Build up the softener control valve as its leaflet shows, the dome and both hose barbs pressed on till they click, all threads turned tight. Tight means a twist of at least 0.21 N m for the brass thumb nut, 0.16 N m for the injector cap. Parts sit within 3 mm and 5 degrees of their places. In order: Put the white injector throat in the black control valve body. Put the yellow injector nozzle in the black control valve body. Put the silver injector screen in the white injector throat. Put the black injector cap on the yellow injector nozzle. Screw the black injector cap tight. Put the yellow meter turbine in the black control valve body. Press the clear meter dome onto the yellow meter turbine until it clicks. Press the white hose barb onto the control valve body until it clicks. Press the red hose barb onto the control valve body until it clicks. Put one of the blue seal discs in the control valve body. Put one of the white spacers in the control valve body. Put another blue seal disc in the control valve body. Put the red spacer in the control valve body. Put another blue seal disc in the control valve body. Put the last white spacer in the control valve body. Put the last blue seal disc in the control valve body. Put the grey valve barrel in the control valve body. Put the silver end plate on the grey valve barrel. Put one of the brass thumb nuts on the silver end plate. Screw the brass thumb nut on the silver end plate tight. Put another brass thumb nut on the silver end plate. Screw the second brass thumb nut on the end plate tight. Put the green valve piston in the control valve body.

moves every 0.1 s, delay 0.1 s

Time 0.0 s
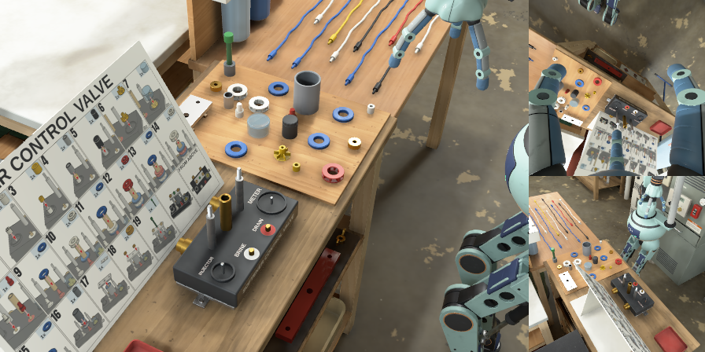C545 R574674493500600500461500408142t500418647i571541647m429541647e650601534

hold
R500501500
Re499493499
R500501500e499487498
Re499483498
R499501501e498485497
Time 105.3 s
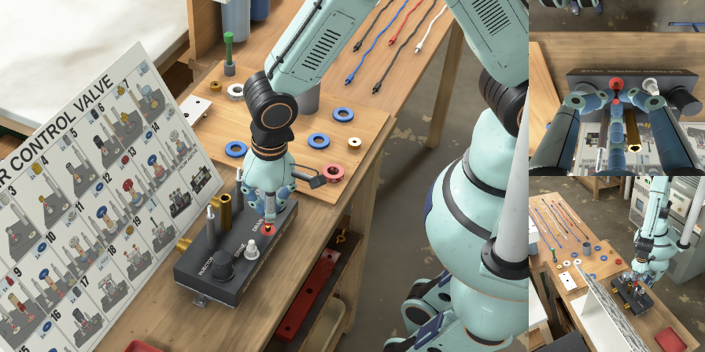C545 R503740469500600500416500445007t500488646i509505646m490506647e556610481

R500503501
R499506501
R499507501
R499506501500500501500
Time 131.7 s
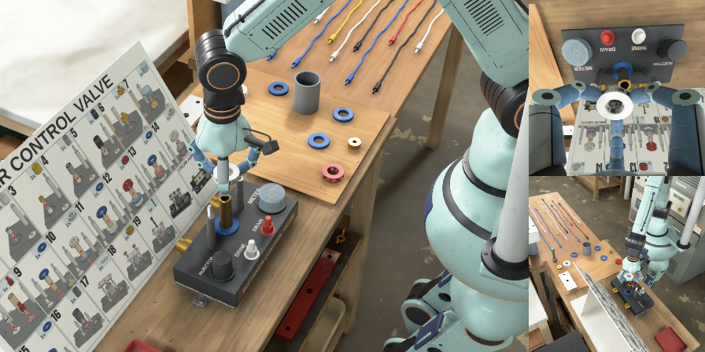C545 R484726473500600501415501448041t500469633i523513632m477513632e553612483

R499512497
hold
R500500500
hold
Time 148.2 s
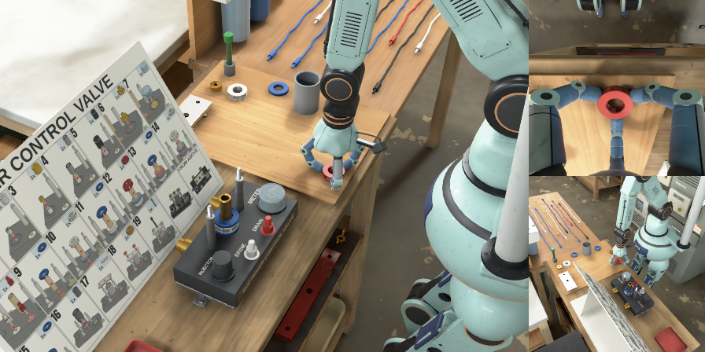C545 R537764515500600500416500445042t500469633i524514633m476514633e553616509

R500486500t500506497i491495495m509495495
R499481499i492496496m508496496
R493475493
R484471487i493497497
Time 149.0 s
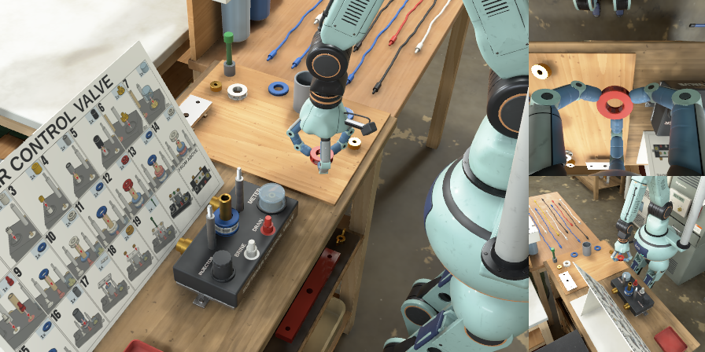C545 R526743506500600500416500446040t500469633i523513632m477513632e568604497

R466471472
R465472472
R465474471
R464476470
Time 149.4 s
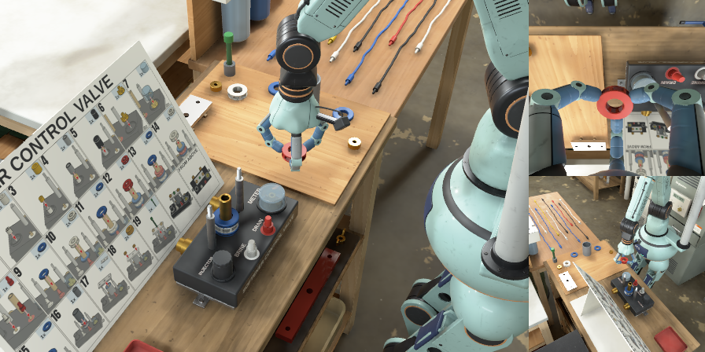C545 R513731495500600500416500445040t500469633i523513632m477513632e569603493

R463479469
R462482469
R463489471
R467498473
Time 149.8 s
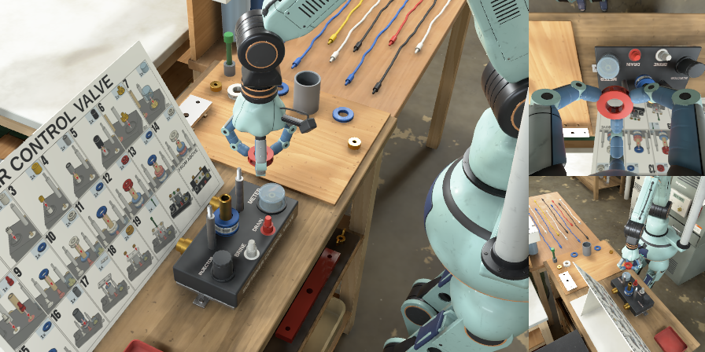C545 R497722482500600500416500446040t500469633i523513632m477513632e565605488

R473509478
R481518484
R489522490
R495520496
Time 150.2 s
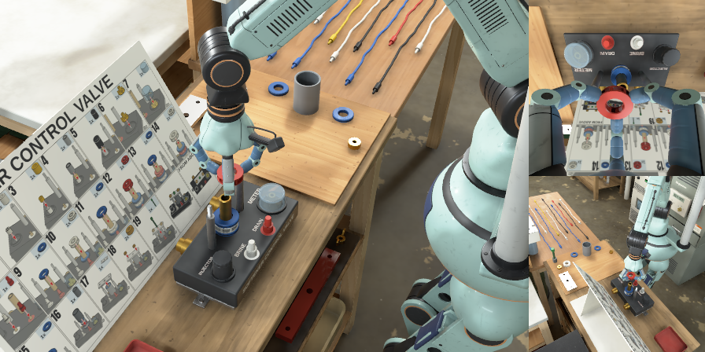C545 R485726471500600500416500446040t500469633i523513632m477513632e553613483

R498512499
hold
hold
hold
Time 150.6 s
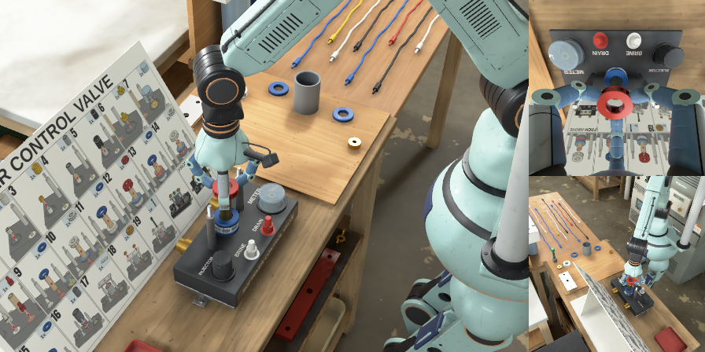C545 R484730471500600499416500446040t500469633i523513632m477513632e551614482

R499505500501500500500t500506497m506496497
R499509500
R499509499501500500500
R500507500
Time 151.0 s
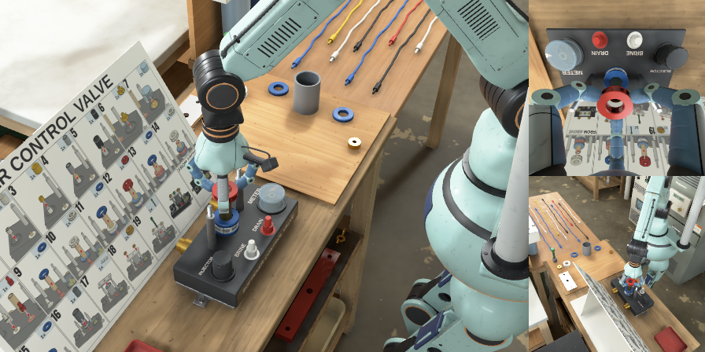C545 R484733471500600500416500446040t500470632i523513632m477513632e550615482

R500506500
R500507500
R500510500
R500513500
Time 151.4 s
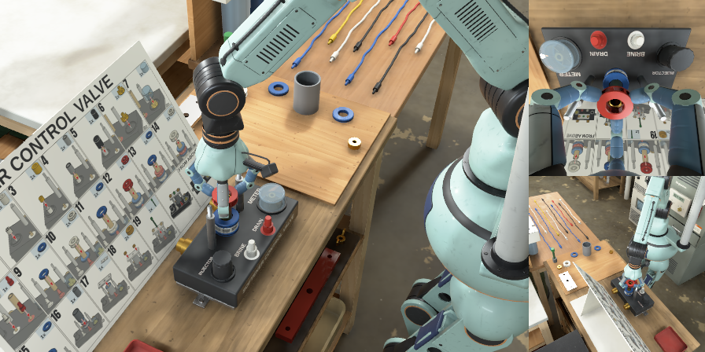C545 R484736471500600501416500446040t500470632i523513632m477513632e549616482

R500518500
R500522500
R500519500
R500512500
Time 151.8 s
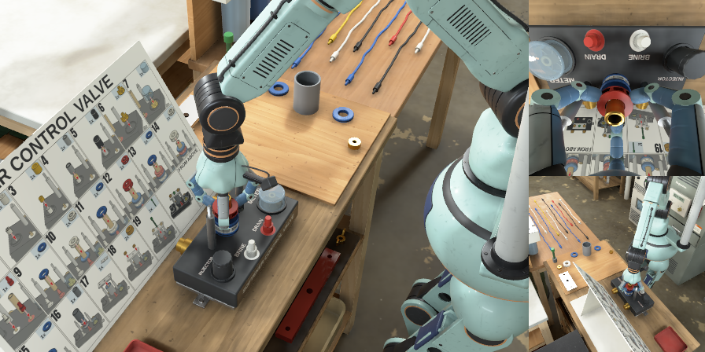C545 R483744471500600501416500445040t500470632i523513632m477513632e545620481

R500506500
hold
hold
R500499500t500504498i495497498m505497498
R500498500t500501499i498499499m502499499
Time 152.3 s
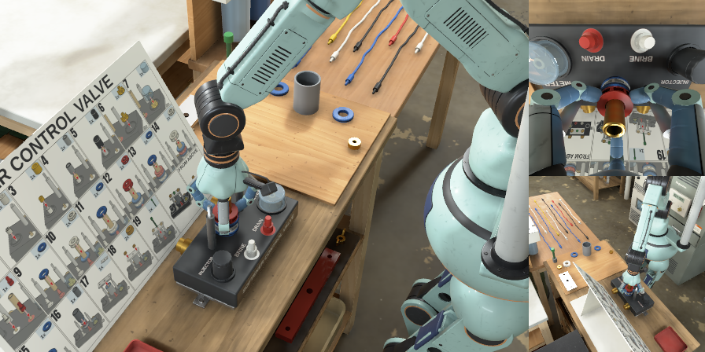C545 R483746471500600501416500446040t500470632i523513632m477513632e543621481

R500497500t500499501i501500500m499500500
R500496500t500497504i503502500m497502500
R500493500t500495507i504502501m496502501
R500489500t500485513i512507513m488507513
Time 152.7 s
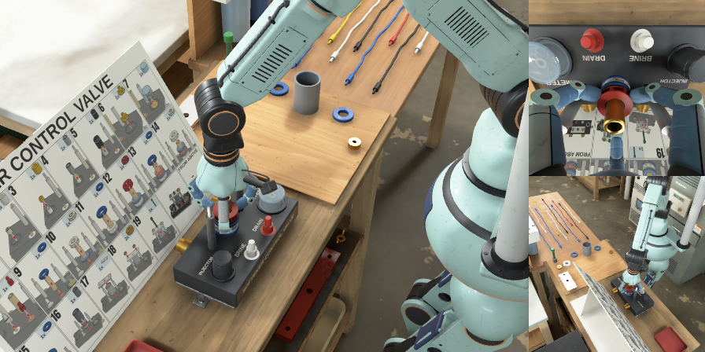C545 R483745471500600501416500446043t500468634i524514632m475514633e544621481

R500484500t500489511i510506513m490506513
R501479501t500494506i510505511m491506511
R504472503500501500500t500500502i504502504
R508468506t500501500
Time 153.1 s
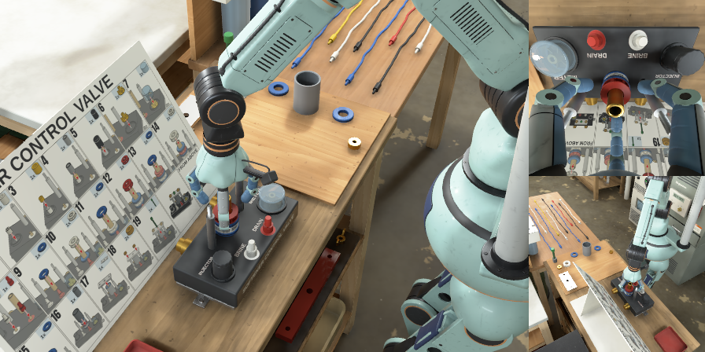C545 R484738471500600501416500446070t500455646i536521645m464521645e547617482

R514468512500502500500
R521471518500504500500
R529476524500505499500
R533481530500506499500
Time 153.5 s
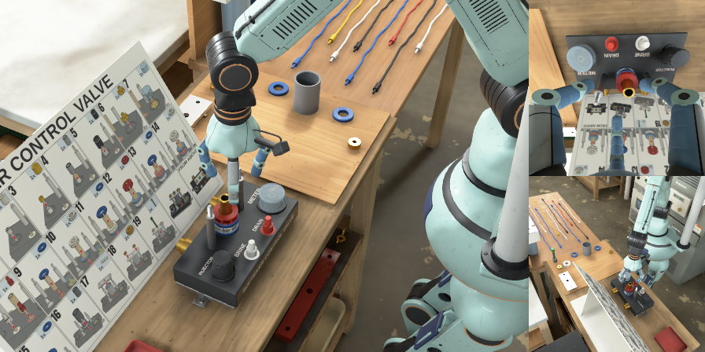C545 R490725476499600501414499449072t500456646i538522646m462522646e558609485

R536486535500506500500
R537490538500507500500
R537495539500507499500
R536499540500508499500
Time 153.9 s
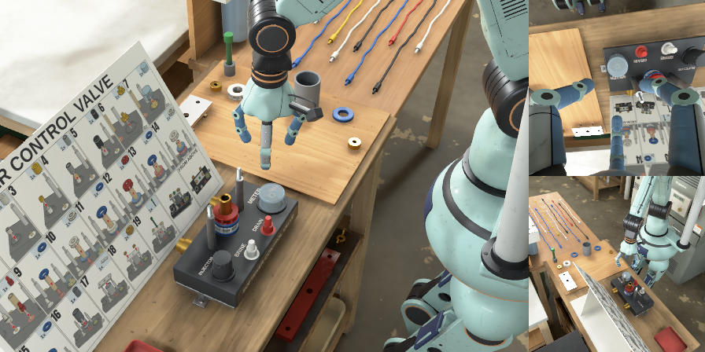C545 R507718492499600500409499458072t500456646i538522646m462522646e576600492

R534502542501508499500
R532505543501507499500
R530507544501507499500
R530509545501507499500
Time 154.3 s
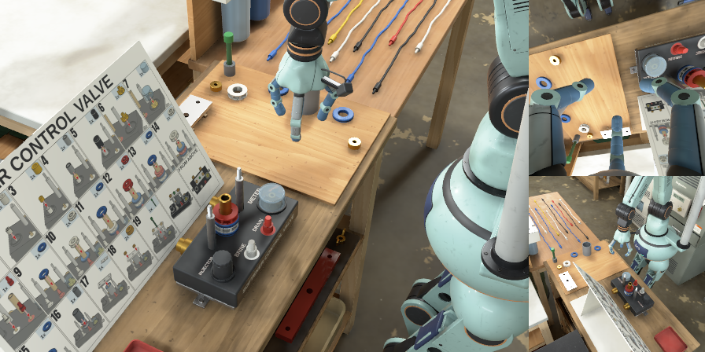C545 R520719508499600500406499467072t500456646i538522646m462522646e583598495

R528512546501507500500
R526515546500507500500
R524517546500507499500
R522520546501507499500
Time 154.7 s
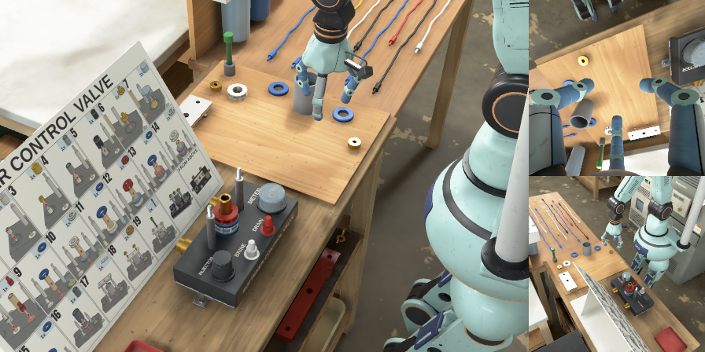C545 R533724530499600499402499479071t500456646i538522646m462522646e584598502

R520523546502507499500
R519526545501507499500
R516530542501506500500
R513534539501505500500
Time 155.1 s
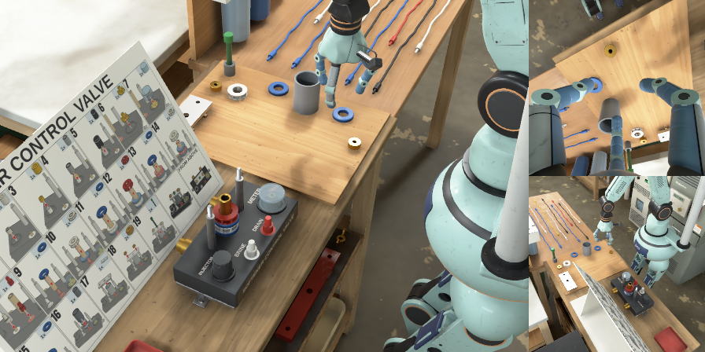C545 R542734549500600499401499489071t500456646i538522646m462522646e578603514

R511537532501504500500
R507536524501503500500
R504532514501502500500
R502526507
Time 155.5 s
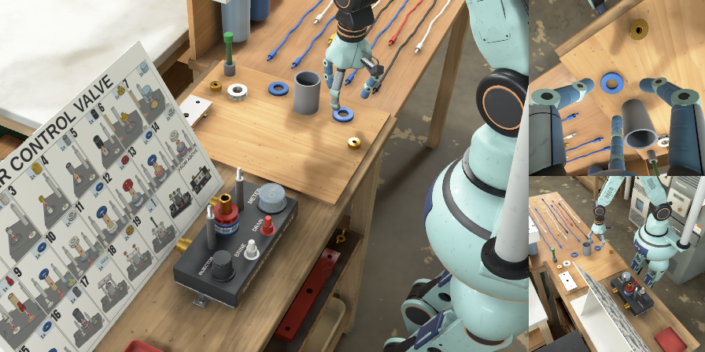C545 R546748561499600499400499494071t500456646i538522646m462522646e572610526

R501514502
hold
R500500500
hold
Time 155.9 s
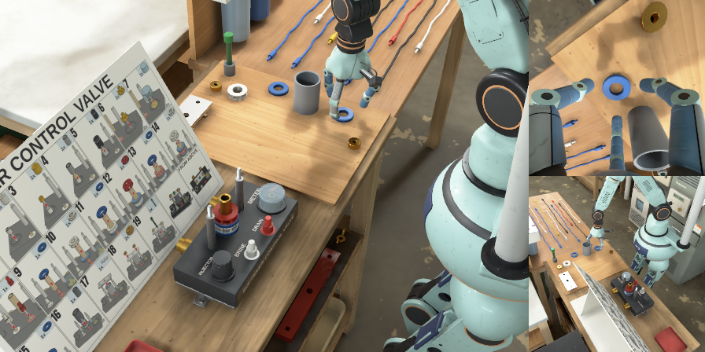C545 R546755563499600500400499495071t500456646i538522646m462522646e569615531

R500502500t500504495i496498494m504497494
R500509499500500499500t500505494
R500517499t500505494i496498494m504498494
R500519499t500505494i496498494m503498494
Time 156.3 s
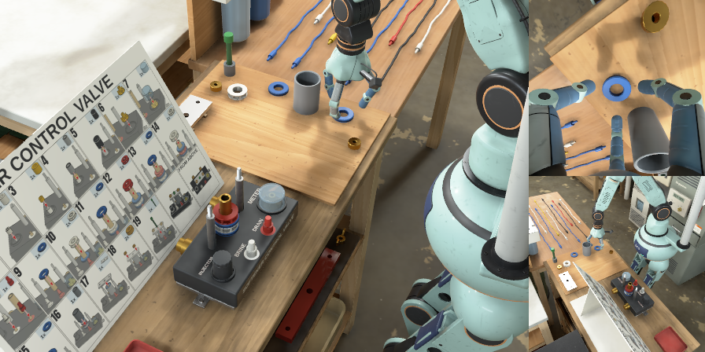C545 R546756563500600500400500495064t500460643i534520642m466520642e568616531

R500516500t500504495i496497494m504498494
R501513500i496497494m504498494
R500510500t500501498i496498496m504498496
R500506500t500501499i496498498m504498498
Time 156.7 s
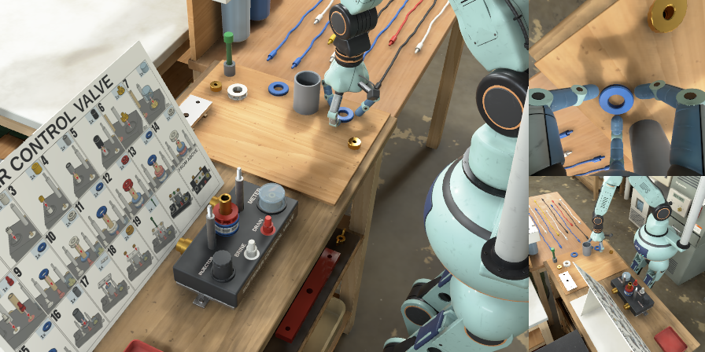C545 R547764563500600500400500495052t500466635i529516634m471517635e565621536

Rt500502499i496498499m504498499
Rt500504499m503498499
Rt500505499i495497499m505497499
R499501500t500502501i499500500m501500500
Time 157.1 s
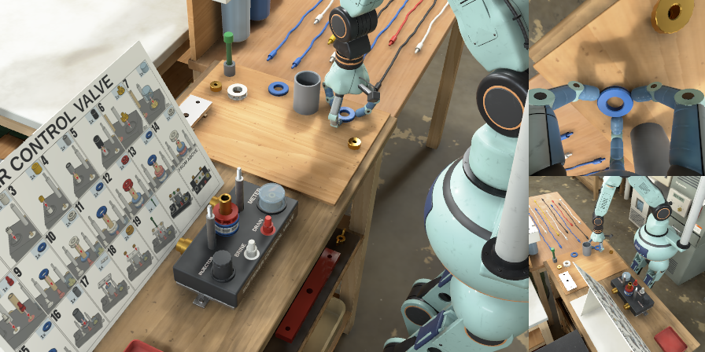C545 R547764563501600500400501495046t500467633i526514633m474515633e564621536

R499498500i496498499m504498499
R500493500t500504500i493497497m507497497
R500487500t500506498i491495495m509495495
R500482500
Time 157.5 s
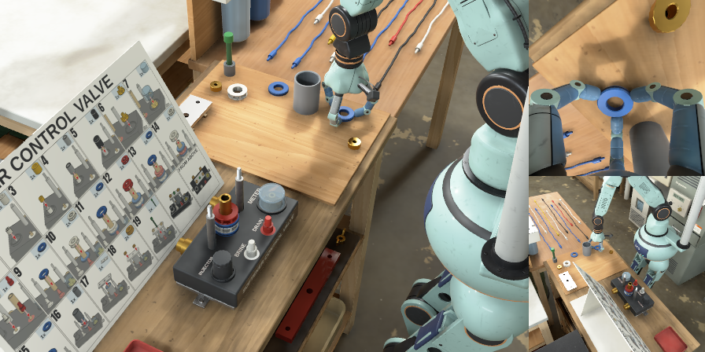C545 R547763563500600500400500495043t500468634i524514633m475514633e565620535

R500479500m508496496
R500476499i493496497
R497472495
R493468490500498500500m507496497
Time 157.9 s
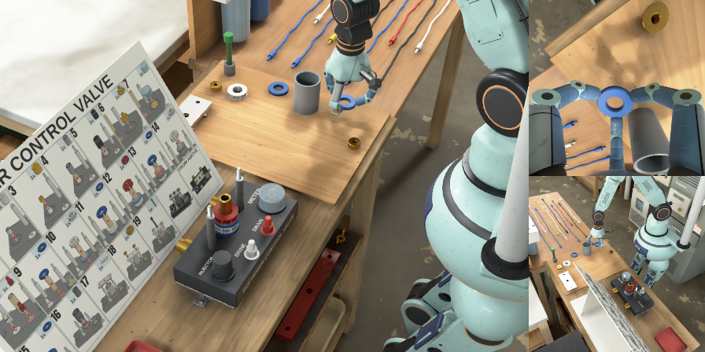C545 R546753562500600500400500495042t500468634i524513632m476514632e571612528

R486467481500497500500
R481468473500496500500
R476472466500494500500
R474475462500494500500
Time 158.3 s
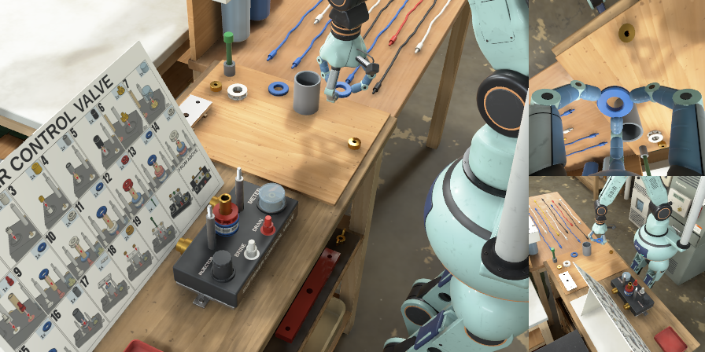C545 R540739553500600501401500490042t500468634i524513632m476513632e575604514

R472479460499493500500
R471482459499493500500
R471484458499493500500
R471486457499493500500
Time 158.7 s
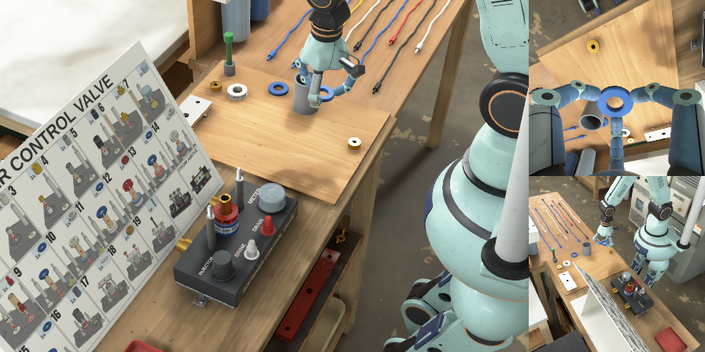C545 R529731538500600501402500481042t500468634i524513632m476513632e577602506

R470488457499493500500t500506497
R469489457499493500500
R469491457499493500500
R470493457499493500500
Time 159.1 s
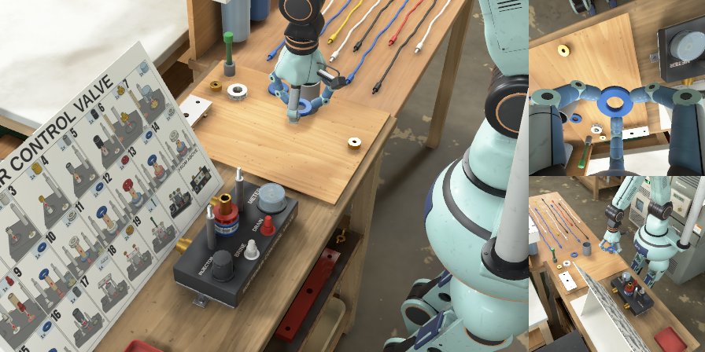C545 R515724517501600501405501470042t500469634i524514632m476514632e574601498

R469495456499492501500
R469496455498492501500
R469498456498493500500
R469500456499493500500
